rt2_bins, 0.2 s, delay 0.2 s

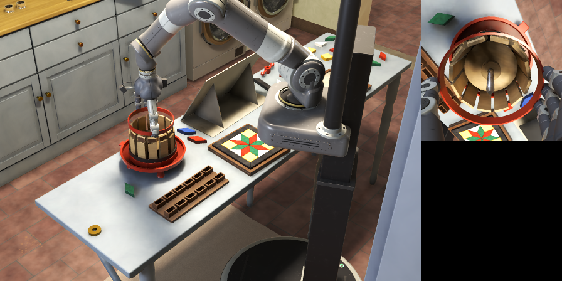R 581 -19 979, 0 0 -100, 49 -87 0, 152, tips 0 -95 175, 30 84 177, 0 90 177, -30 86 179. Base. Camera -69 1643 2147, 20 -79 -58, -97 -25 1

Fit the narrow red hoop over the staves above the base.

0 128 128 128 128 128 128 9 128 127 127 128 127 128 128 128 128 128 129 128 128 128 128
